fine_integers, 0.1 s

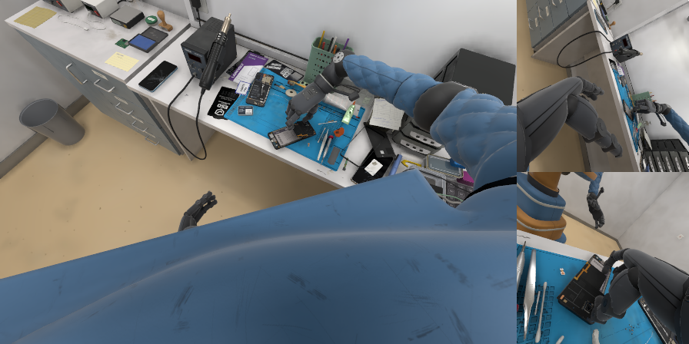R 497 -260 781, -4 16 -99, -23 96 16, 28, tips 17 16 108, 27 77 109, 6 44 75, -13 40 67. L 266 69 787, 24 -97 8, -91 -19 37, 96, tips 17 13 122, 29 -106 124, 6 -107 125, -18 -107 121. Head -15 66. Camera 105 -16 1370, 39 -10 -92, -26 -97 0
49710,-26002,78134,3619,-30905,-2530,2845,1690,1571,10815,2677,7747,10937,560,4384,7466,-1311,4026,6662,26605,6887,78730,14260,-7345,11360,9600,1684,1261,12197,2906,-10595,12350,560,-10687,12460,-1799,-10704,12098,-2624,11535

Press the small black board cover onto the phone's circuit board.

49439,-25844,78083,4144,-30778,-2400,2867,1697,1598,10813,2679,7739,10942,560,4385,7477,-1313,4026,6673,26594,6906,78734,14252,-7349,11369,9600,1683,1261,12197,2905,-10594,12350,560,-10686,12460,-1800,-10705,12098,-2639,11532
